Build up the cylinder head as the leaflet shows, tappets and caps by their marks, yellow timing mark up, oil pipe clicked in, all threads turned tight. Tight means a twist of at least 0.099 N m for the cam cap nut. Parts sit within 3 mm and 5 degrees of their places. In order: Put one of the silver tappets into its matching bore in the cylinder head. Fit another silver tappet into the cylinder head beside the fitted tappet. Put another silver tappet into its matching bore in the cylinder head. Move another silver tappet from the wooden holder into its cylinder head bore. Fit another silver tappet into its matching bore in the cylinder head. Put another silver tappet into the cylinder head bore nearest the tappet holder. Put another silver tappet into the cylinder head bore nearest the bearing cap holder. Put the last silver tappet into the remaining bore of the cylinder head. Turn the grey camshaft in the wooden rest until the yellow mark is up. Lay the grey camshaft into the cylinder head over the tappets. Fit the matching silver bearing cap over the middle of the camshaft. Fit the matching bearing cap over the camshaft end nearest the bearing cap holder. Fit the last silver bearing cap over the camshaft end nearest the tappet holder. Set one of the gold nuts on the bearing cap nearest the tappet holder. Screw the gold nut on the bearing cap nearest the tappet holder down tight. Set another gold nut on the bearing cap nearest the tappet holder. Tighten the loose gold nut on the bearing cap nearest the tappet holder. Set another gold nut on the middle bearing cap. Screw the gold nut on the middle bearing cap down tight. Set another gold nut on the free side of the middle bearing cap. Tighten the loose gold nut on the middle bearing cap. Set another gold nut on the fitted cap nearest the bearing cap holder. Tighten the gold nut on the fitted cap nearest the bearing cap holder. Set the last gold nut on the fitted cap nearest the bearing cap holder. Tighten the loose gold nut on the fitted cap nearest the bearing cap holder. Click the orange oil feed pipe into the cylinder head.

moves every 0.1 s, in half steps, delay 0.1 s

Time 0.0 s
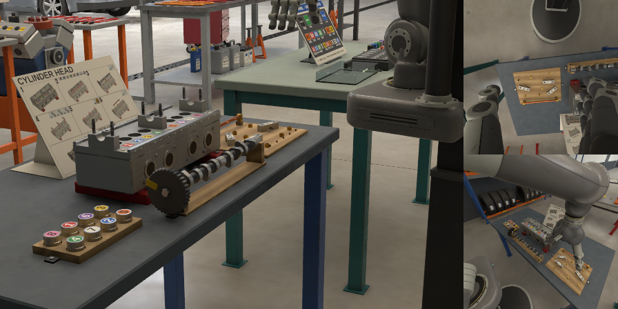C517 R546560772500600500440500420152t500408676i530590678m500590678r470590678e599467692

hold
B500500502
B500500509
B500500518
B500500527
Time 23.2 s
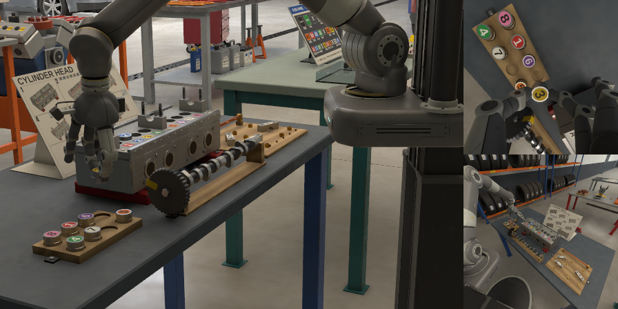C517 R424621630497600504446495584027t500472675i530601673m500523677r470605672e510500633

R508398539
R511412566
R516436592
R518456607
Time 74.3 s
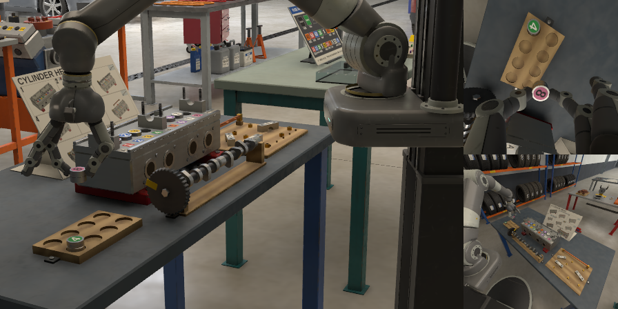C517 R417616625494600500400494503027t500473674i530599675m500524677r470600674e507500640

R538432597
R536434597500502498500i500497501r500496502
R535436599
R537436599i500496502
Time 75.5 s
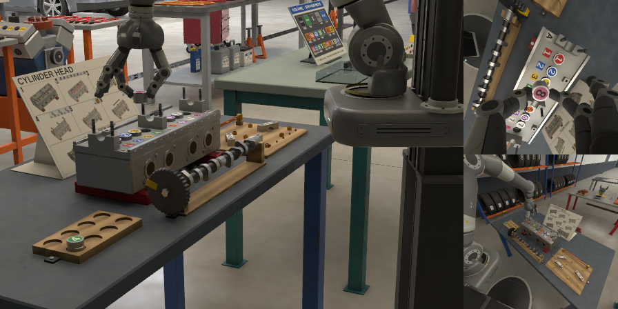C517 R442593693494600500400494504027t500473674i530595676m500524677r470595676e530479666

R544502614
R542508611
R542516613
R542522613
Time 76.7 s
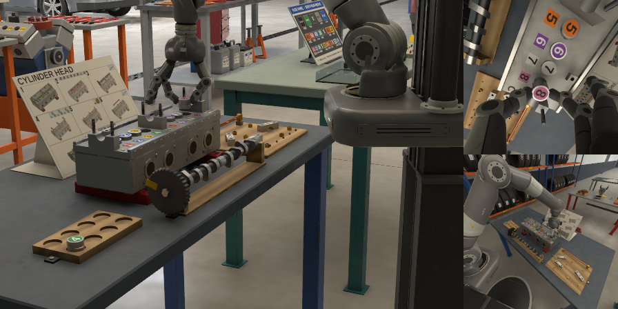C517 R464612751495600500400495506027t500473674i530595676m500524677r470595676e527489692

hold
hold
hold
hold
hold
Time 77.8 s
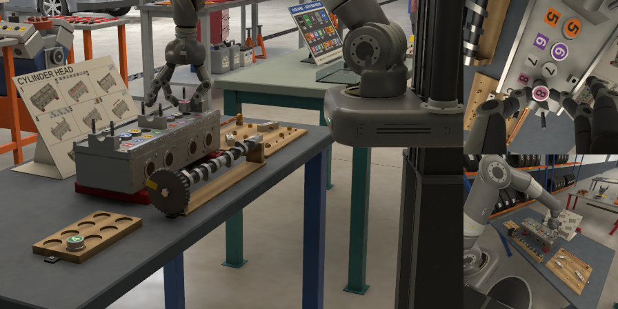C517 R464613751495600500400495506027t500473674i530595676m500524677r470595676e526489692

R500512500
R500512502
R500512500
R502512500
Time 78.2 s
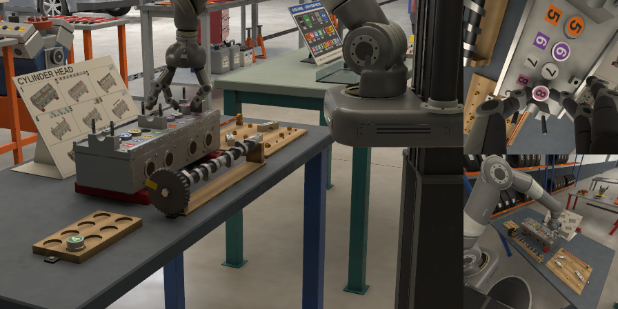C517 R464615751494600499400494506027t500473674i530595676m500524677r470595676e526490693

hold
hold
hold
hold
Rt500518494m500471488
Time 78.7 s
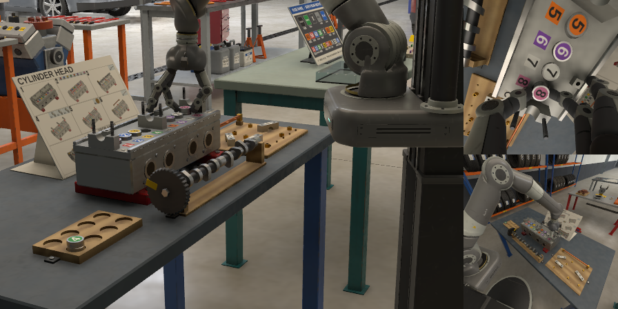C517 R465617751494600499400494506027t500474674i530595676m500524677r470595676e525491694

Rt500501500m500499500
Rt500499500m500501500
Rt500498500m500502500
Rt500496500m500502500
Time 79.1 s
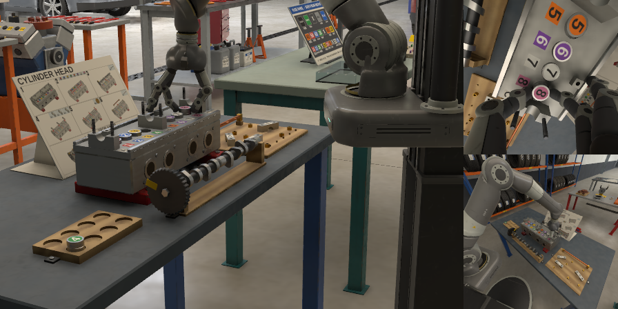C517 R465617751494600499400494506032t500472675i530595676m500527678r470595676e525491694

Rt500494500i500509496m500504500r500509496
Rt500493500i500517491m500506500r500517491
Rt500492500i500521487m500505500r500523486
Rt500493501i500518487r500519487
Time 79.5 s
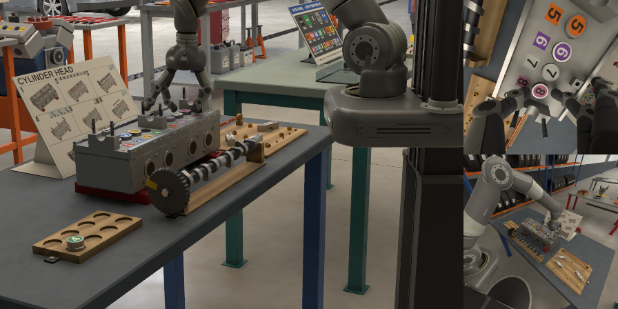C517 R464616751494600499400494506041t500467675i530606671m500531678r470606671e525491694

Rt500494501i500512491r500512491
Rt500495501i500509493r500508493
Ri500506495
R500498500t500498501
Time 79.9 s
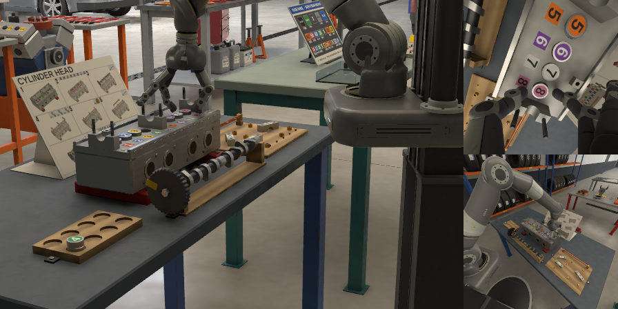C517 R464616751494600499400494506048t500462676i530623659m500533678r470622659e525491694

hold
R500484500t500500501i500503497r500501499
R500458500t500501500
R496436485t500502500
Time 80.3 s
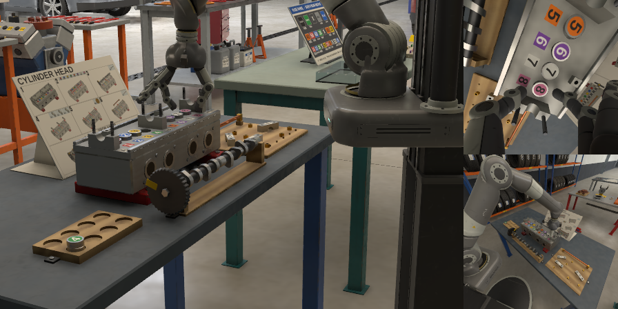C517 R464612751494600499400494506049t500461677i530622659m500533678r470624657e527489692

R490426461500502500500t500504499
R482438430500506498500
R471464400498508498500
R465484383500508498500
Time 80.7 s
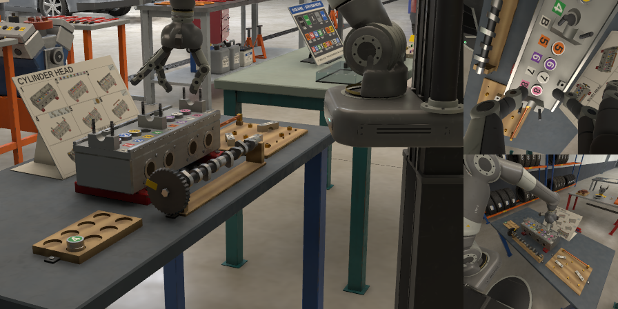C517 R461599736494600500401494510046t500464676i530622659m500533678r470624657e532482682

R465494377500508500500
R465496377500508500500
R465498377500508500500
R465498377498508500500
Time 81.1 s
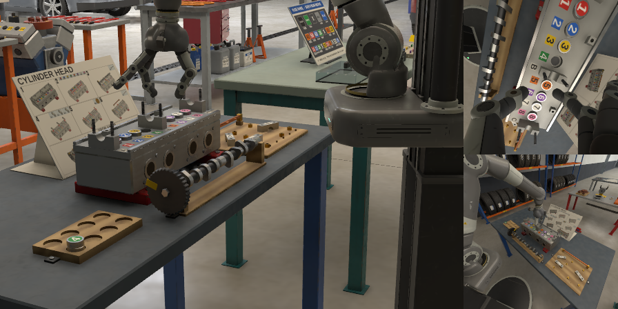C517 R453598709494600501402494517046t500464676i530622659m500533678r470624657e533479671

R465498377498510500500
R465496377500510500500
R465498377500508500500
R465498377500508500500
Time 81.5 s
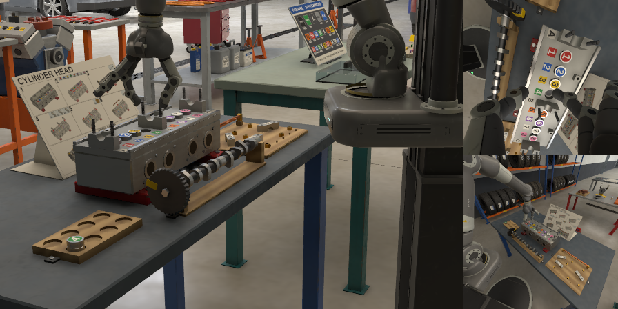C517 R446598685495600501403494523046t500464676i530622659m500533678r470624657e532478663

R465498377498508500500
R465504377498508500500
R467514382500508500500
R468530386500508500500
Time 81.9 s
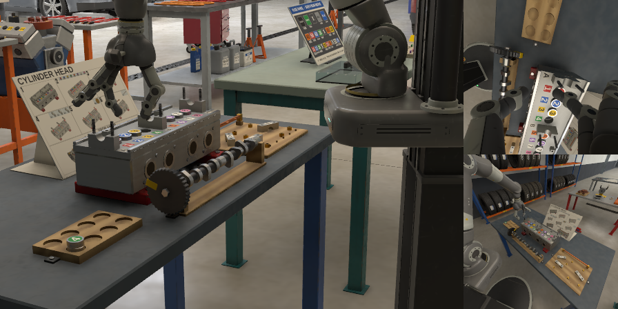C517 R438598657495600501405495530046t500464676i530622659m500533678r470624657e528480654

R470550390500508502500
R470562392500508502500
R470564394498506500500
R470564394498506500500
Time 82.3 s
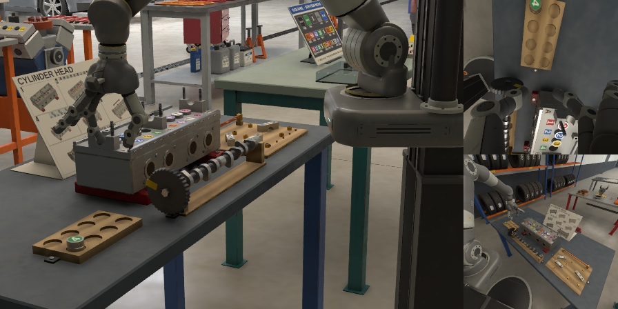C517 R430611629496600502407495536046t500464676i530622659m500533678r470624657e517491640

R469564396500508502500
R471564396500508502500
R472564394500508502500
R471564398500506502500
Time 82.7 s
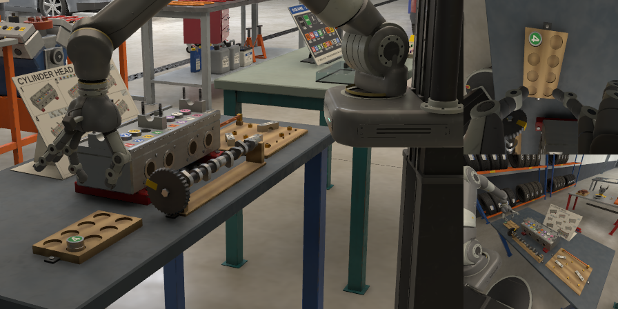C517 R425624609496600503409496541046t500464676i530622659m500533678r470624657e510501630

R471560402498506502500
R475550419498506502500
R482534444
R491518469
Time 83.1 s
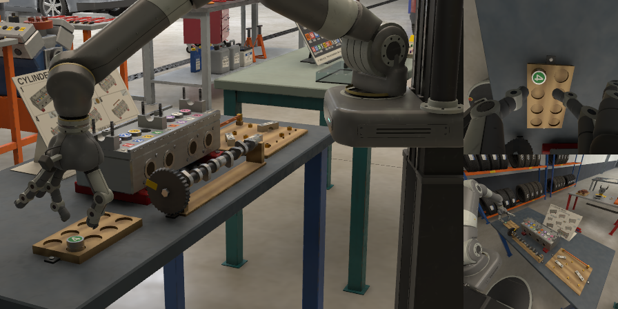C517 R419636589497600503411496546046t500464676i530622659m500533678r470624657e503518618

R495506489
R498502500498502502500
R500500502
hold
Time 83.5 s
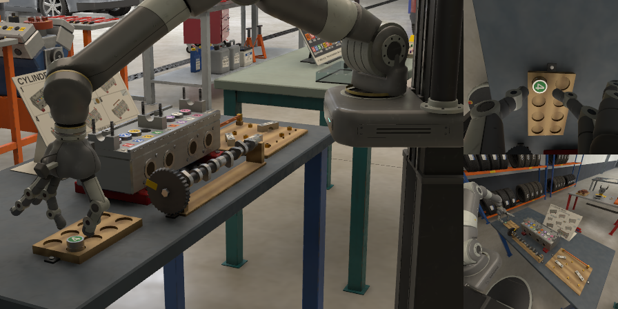C517 R418638586496600502412495547046t500464676i530622659m500533678r470624657e502521616

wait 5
R500500502
hold
hold
hold
R500516500
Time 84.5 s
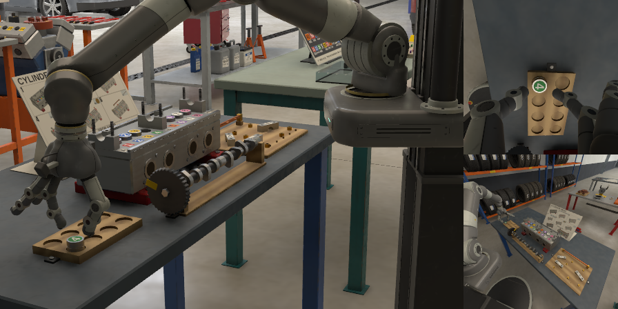C517 R418638586495600502412495546046t500464676i530622659m500533678r470624657e502521616

R498532500
R498536502
R498528502
R500516502
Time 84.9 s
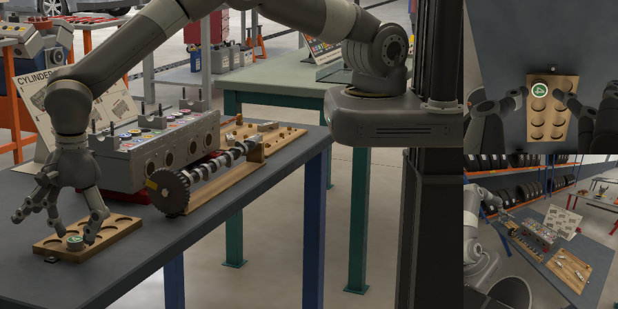C517 R418644586496600502412495546046t500464676i530622659m500533678r470624657e500525615

R500506500
hold
hold
Rt500504500i500502498m500497500
Rt500511500m500489500
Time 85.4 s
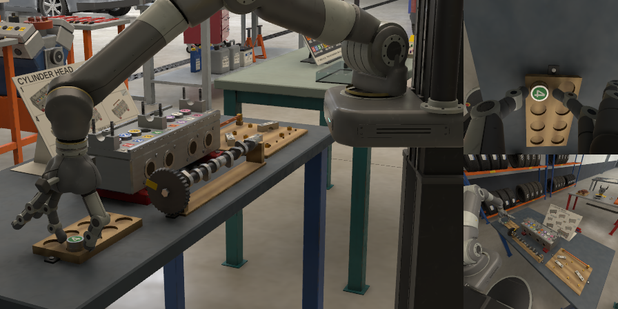C517 R418646586496600502412495546045t500465676i530622659m500533678r470624657e500525615

Rt500509498i500501499m500487497r500498502
Rt500502500i500503497m500499500r500501500
Rt500504499i500503497m500495499r500500501
Rt500518494i500501499m500474490r500496503
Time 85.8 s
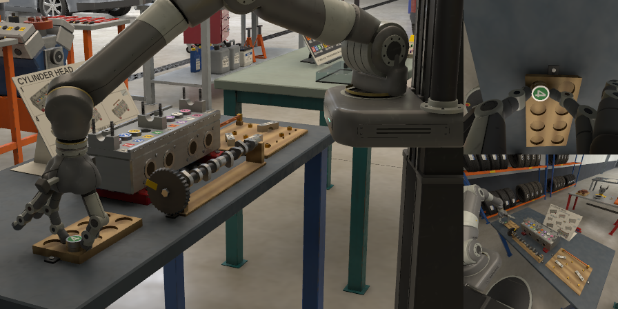C517 R418646586495600502412495546033t500470675i530621660m500527677r470625657e500525615

Rt500531487i500497502m500455477r500493506
Rt500536483i500494505m500449470r500492506
R500494502i500493506r500492506
R502474504t500536483i500495504m500449470r500492506
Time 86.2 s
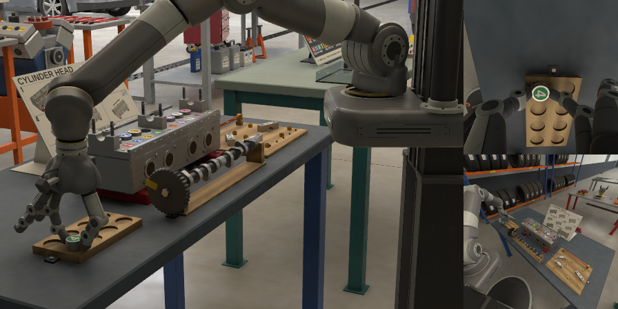C517 R418646586496600502412495546027t500473675i530614666m500524677r470617663e500525615

R503452512i500495503r500492505
R509436543t500535483i500496503r500492505
R514432576i500496502r500492505
R517432597i500496503r500492505
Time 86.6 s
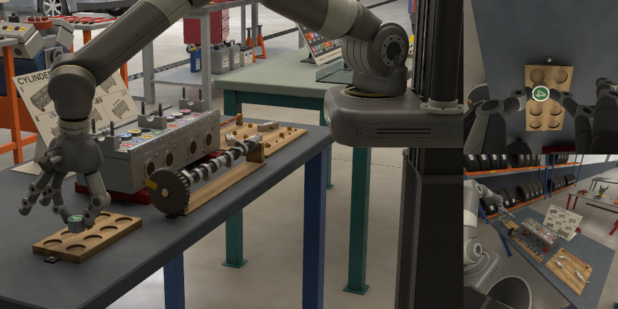C517 R419635593495600502412495546027t500473675i530609669m500524677r470608669e503518618

R521432603i500499501r500492505
R521432603r500492504
R521434603
R521434605502500498500
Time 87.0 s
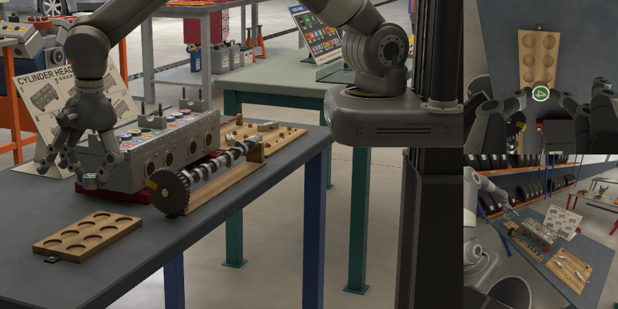C517 R423619616495600502412494546027t500473675i530606672m500524677r470598675e509501630

R521434605r500497501
R519432603
R519434603
R520438607
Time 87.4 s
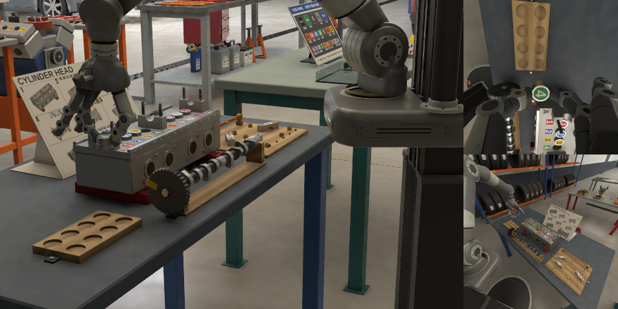C517 R428605639495600502412494546027t500473675i530606672m500524677r470595676e517490642

R520448609
R522468613
R521490617
R521510617
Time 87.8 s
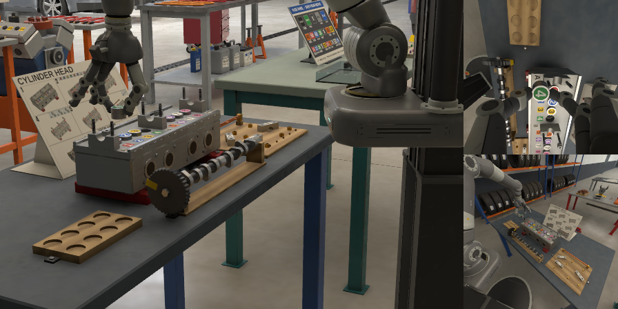C517 R433595667495600502412495546027t500474675i530606672m500524677r470594676e525483654

R523522617
R523526619
R523530617
R519538603
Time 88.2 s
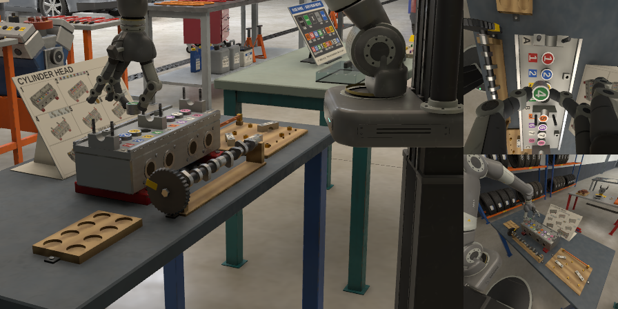C517 R438600690495600502412495546027t500474675i530606672m500524677r470594676e524483662

R515548582
R509550547
R504542517
R502524500
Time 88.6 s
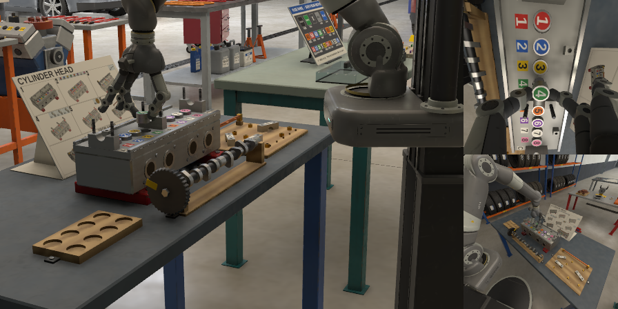C517 R441611705496600502412495546027t500474675i530606672m500524677r470594676e520487670

R500506498
hold
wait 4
R500500498
hold
